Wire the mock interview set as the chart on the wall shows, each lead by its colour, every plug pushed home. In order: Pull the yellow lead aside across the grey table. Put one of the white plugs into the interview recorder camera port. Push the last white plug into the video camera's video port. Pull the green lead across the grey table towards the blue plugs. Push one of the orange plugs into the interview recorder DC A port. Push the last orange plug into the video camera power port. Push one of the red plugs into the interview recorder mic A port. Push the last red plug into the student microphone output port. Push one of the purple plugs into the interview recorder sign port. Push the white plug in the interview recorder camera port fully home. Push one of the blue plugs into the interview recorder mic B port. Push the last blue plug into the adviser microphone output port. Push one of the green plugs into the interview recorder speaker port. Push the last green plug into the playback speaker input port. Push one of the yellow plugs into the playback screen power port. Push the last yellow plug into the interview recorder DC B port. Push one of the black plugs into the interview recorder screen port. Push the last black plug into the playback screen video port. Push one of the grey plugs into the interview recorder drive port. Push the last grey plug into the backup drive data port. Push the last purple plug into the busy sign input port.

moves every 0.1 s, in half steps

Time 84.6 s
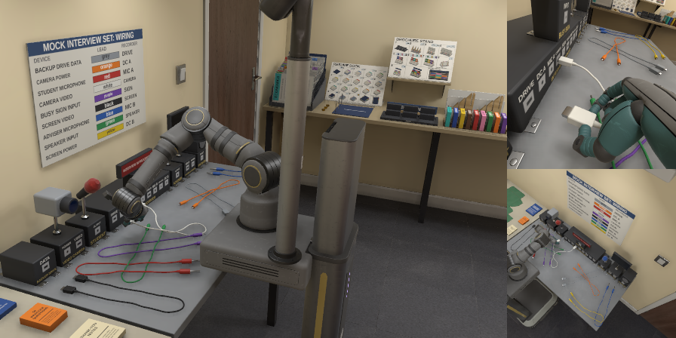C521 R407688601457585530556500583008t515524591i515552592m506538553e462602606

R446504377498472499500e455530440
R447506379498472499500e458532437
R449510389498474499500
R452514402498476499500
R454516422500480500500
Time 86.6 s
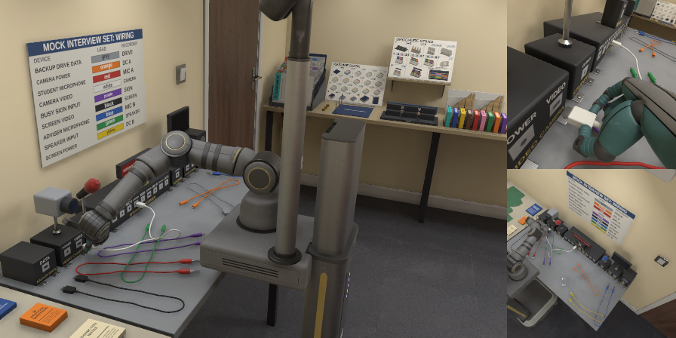C521 R385692570452586517534500594008t515524591i515552592m506538553e449615583

hold
hold
hold
hold
hold
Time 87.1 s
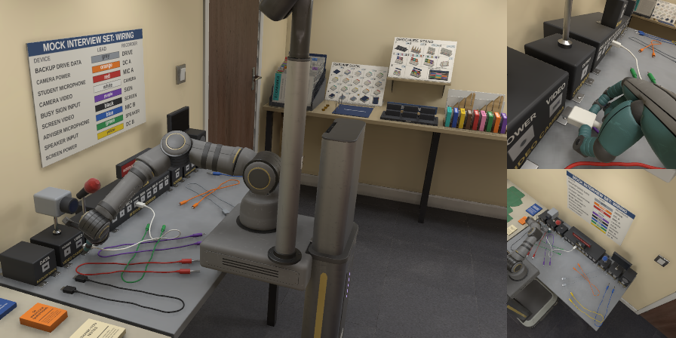C521 R385692570452586517534500594008t515524591i515552592m506538553e449615584

hold
R497500503499502502500
R493500506501504503500
R490500508501506503500
R490500508503506503500
R490500508
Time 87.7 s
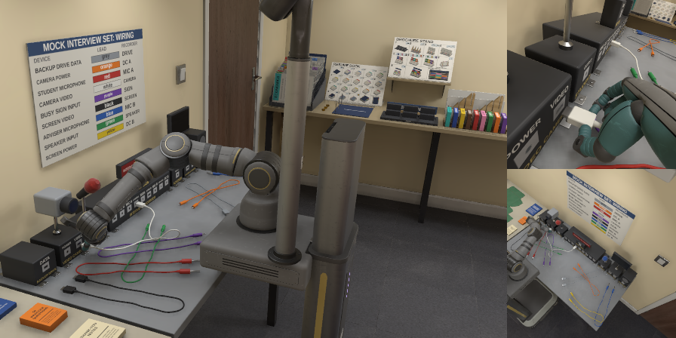C521 R383692571451585520537500593008t515524591i515552592m506538553e449616583

R489498506
R489498504
R491498505
hold
hold
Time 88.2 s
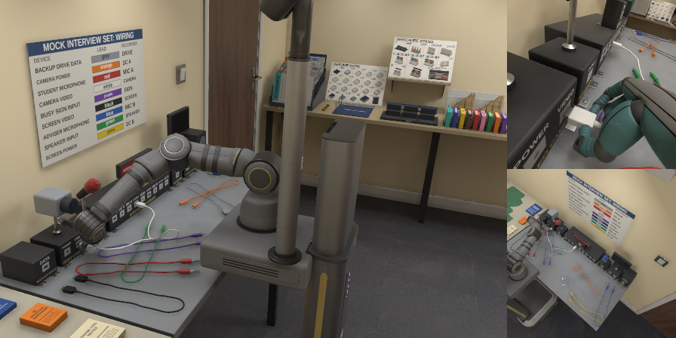C521 R382692572451585520537499593008t514524591i515552592m506538553e449617582

R497498503
hold
hold
R495498502
hold
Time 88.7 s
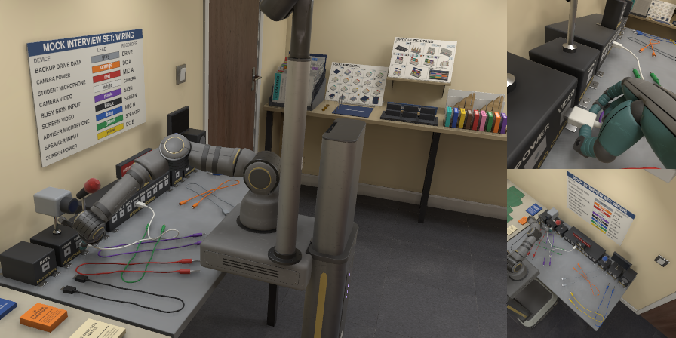C521 R381692572451585520537499593008t514524591i515552593m506538553e449617582

R495498502
R495498502
R492498503
R490498502
R488500503
R487500505t504519490m500500499
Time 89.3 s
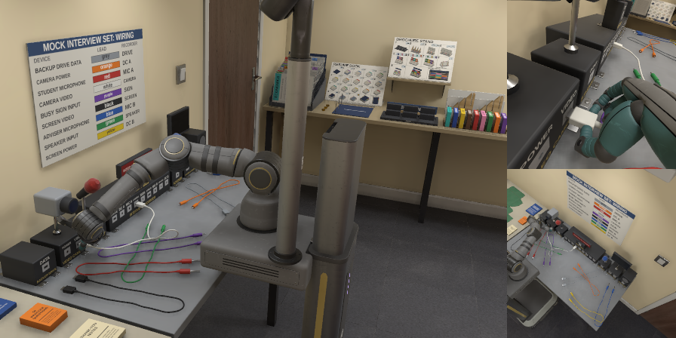C521 R381692572451585520538499593008t513525591i515552593m506538553e449617581

R485500504
R484500506
R482500505
R482500505
R482500505
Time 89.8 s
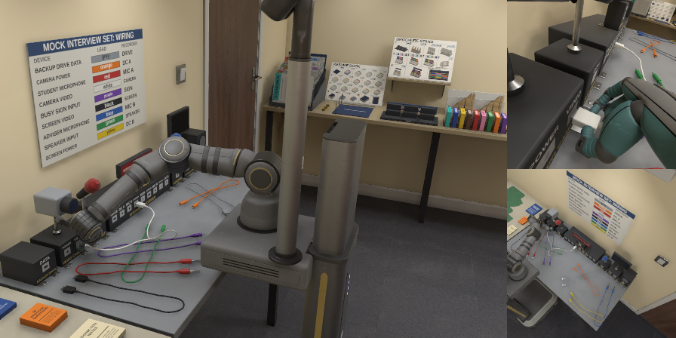C521 R379692572451585520538499593008t512525590i515553593m506538552e448618580

R482498505
hold
R489498504
Rt506518491
hold
